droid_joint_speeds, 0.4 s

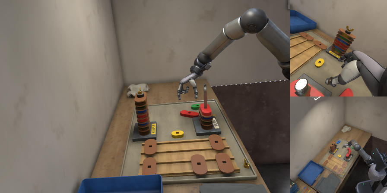R joints 145 20 -74 108 92 -58 -80, 323 -531 163, 29 29 -91, 71 -71 0, 42, tips 12 2 104, 12 76 105, 5 37 62, -8 34 55. Torso joints 735. Base. Camera 1143 164 622, -59 -72 -38, -74 66 -11

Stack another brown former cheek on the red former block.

[-0.37, -0.12, 0.51, -0.38, 0.20, 0.35, 0.39, 0.49, 0.000, 0.000, 0.000, 0.000, 0.000, 0.000, 0.000, 0.000, 0.000, 0.000, 0.000, 0.000, -0.001, 0.000, 0.000, 0.000]
